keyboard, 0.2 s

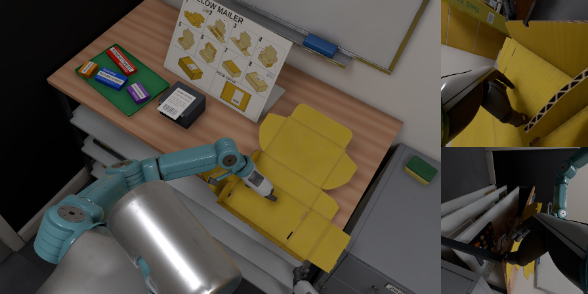R 311 1221 378, 41 64 65, -83 -4 56, 36, tips 15 23 124, 21 73 125, 4 75 125. L 183 1216 649, 23 93 29, -80 1 60, 48, tips 11 -4 124, 13 -90 125, 6 -44 66. Base. Camera 1991, 4 83 55, 100 -4 0

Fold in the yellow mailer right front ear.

R> a16 w18 z9 L> x1 thumb 0 1 0 index 0 -1 0 middle 0 0 3
